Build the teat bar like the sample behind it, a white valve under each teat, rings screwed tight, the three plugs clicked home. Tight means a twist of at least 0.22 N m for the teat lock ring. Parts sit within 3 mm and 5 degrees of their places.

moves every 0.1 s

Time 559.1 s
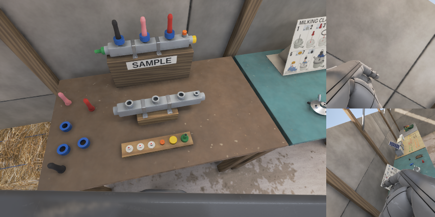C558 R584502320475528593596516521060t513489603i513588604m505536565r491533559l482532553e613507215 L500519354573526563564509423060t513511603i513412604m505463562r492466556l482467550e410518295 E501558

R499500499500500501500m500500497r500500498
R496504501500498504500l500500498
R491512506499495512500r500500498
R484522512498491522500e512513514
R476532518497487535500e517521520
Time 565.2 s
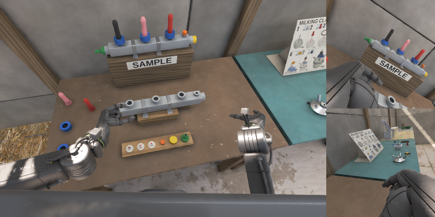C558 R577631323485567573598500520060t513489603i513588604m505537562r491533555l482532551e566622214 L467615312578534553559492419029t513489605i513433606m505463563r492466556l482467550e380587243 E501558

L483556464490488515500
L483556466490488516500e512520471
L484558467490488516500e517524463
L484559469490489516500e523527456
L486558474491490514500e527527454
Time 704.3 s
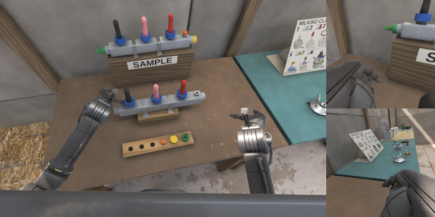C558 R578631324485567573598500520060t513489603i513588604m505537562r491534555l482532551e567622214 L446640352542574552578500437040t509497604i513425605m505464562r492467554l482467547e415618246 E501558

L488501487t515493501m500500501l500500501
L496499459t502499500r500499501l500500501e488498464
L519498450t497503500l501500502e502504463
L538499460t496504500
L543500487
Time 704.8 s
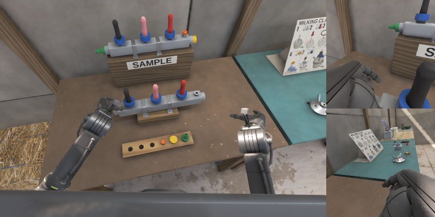C558 R578631324485567573598500520060t513489603i513588604m505537562r491534555l482532551e566622214 L451640339542574553578500438039t513496605i513425605m505464563r492466555l483467549e414619237 E501558

L534501510l500500501
L514500516
L495500511
L482499505
L476499504
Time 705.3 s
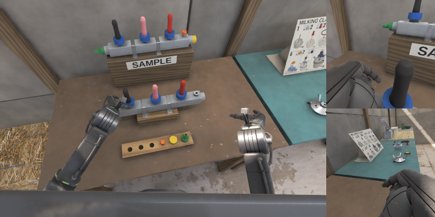C558 R577631323485567573598500520060t513489603i513588604m505537562r491534555l482532551e566622214 L453640343542574552578500438045t512502604i513425605m505464563r492466555l482467550e419621239 E501558

L476499510
L480500518t501493501e488493513
L489500525t503492501
L496501528t506490501
L492501524t511488502
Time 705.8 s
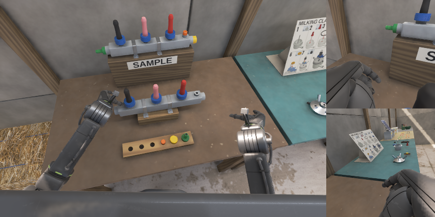C558 R578631324485567573598500520060t513489603i513588604m505537562r491534555l482532551e567622214 L447640351542574552578500437040t503497603i513425605m505464563r492466555l482467550e415619245 E501558

L486501513t516490502
L486500485t511497501
L495499458t501503500e487498463
L518498450t497505500e502504462
L539499460e519510475
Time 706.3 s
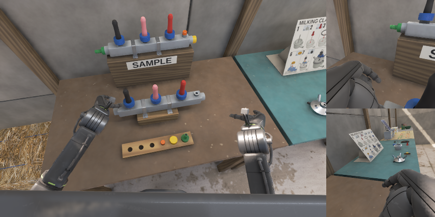C558 R578631323485567573598500520060t513489603i513588604m505537562r491534555l482532551e566622214 L447640341542574553578500438039t514495605i513425605m505464563r492466555l482467550e412618238 E501558

L544500487
L535500510t499501500
L514500516
L494499510
L481499504
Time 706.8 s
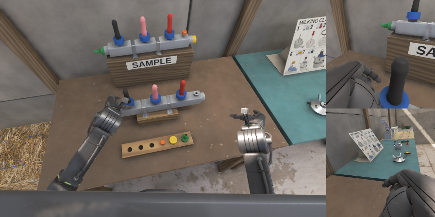C558 R577631323485567573598500520060t513489603i513588604m505537562r491534555l482532551e566622213 L455640342541574552578500438043t513500604i513425605m505464563r492466555l482467550e420621239 E501558

L475499504
L476499511t500495500
L481500518t501493500
L490500525t502491501e496496521
L496501528t506490501
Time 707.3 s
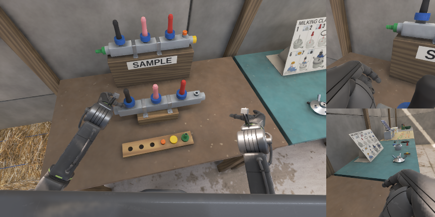C558 R578631324485567573598500520060t513489603i513588604m505537562r491534555l482532551e566622215 L447640349542574552578500437045t502501603i513425605m505464563r492466555l482467550e416619243 E501558

L492501524t511490502
L486501513t515492502
L486500484t509499500
L495499458t500503500
L518498450t497505500e502504462
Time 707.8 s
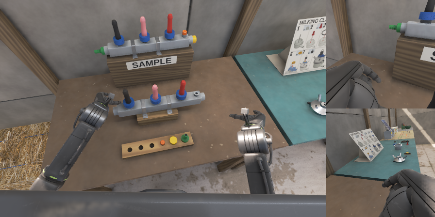C558 R577631323485567573598500520060t513489603i513588604m505537562r491534555l482532551e566622213 L444640345542574552578500438037t515494605i513425605m505464563r492466555l482467550e413618240 E501558

L538499458
L537499475
L524500489
L510499496
hold
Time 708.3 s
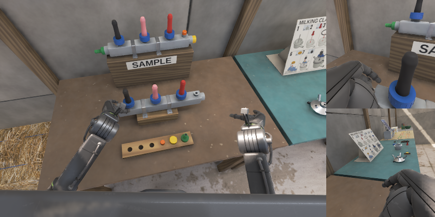C558 R577631323485567573598500520060t513489603i513588604m505537562r491534555l482532551e566622213 L454640337541574553579500438040t513497605i513425605m505464563r492466555l482467550e418621234 E501558

hold
hold
hold
hold
L500500499
hold
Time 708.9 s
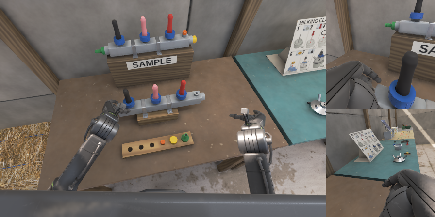C558 R577631323485567573598500520060t513489603i513588604m505537562r491534555l482532551e566622214 L454640337542574552578500438040t513497605i513425605m505464563r492466555l482467550e418621234 E501558

hold
L507500510
L511500521
L504499520
L492499512
L481499505
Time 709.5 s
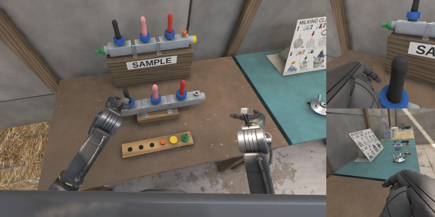C558 R577631323485567573598500520060t513489603i513588604m505537562r491534555l482532551e566622213 L455640342541574552578500438041t513498605i513425605m505464563r492466555l482467550e420621238 E501558

L476499504e482493502
L477499510t500496500
L481499518t501494500
L489500525t502492501
L496501528t506490501
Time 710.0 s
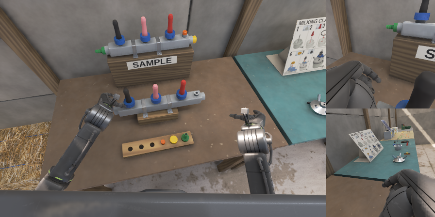C558 R578631324485567573598500520060t513489603i513588604m505537562r491534555l482532551e566622215 L448640347542574552578500437046t505503603i513425605m505464563r492466555l482467550e415619243 E501558

L492501524t510490502
L486501512t514492502
L487500484t508498500e486495483
L495499458t501503500
L519498450t498505500
